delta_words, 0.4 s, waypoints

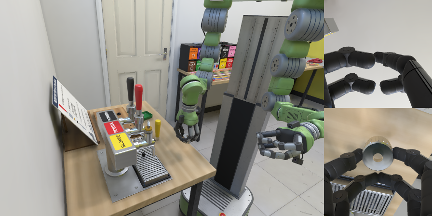R 128 497 692, 0 100 0, 71 0 -70, 34, tips 18 -25 146, 18 25 146, -18 5 140, -18 -5 140. L 296 320 394, -91 16 -39, 32 -35 -88, 0, tips 0 0 147, 18 -11 108, -18 -11 108, -18 11 108. Base. Camera 605, 2 45 89, 100 -4 0

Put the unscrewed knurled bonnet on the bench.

R down 58 away 9 cw 17 close 15t501533484i501455475m500478486r500522486 L right 0 tipaway 0i500499501m500499500r500500501 B500500500
